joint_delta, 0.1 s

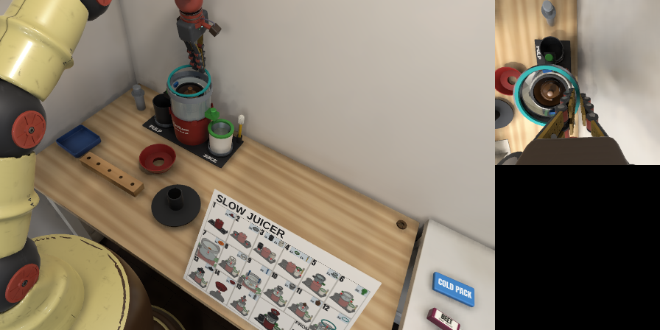R joints -6 36 19 59 -3 55 -76, 819 69 283, 19 -2 -98, 98 -12 19, 9. Torso joints 252. Base. Camera 8 -369 904, 61 17 -78, 37 -92 9

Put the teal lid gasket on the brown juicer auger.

R500498508508497482502491 B500500500
